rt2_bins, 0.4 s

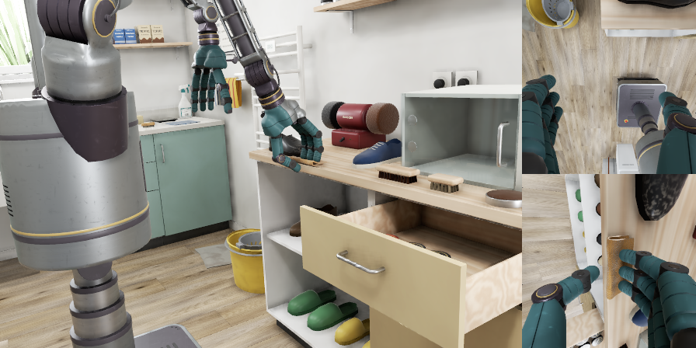R 745 0 209, 45 2 -89, 89 0 45, 39, tips 0 -34 232, 37 32 235, 0 33 235, -37 33 235. L 598 374 401, 0 0 -100, 0 -100 0, 202, tips 0 120 232, 37 -117 234, 0 -117 234, -37 -117 234. Camera -160 -1267 523, 49 84 -22, 86 -51 -7

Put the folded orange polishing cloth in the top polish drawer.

0 118 129 121 128 75 128 208 128 128 128 128 128 128 128 128 128 128 127 128 128 128 128 128 128 128 0 128 128 128 128 128 128 128 128 128 128 128 128
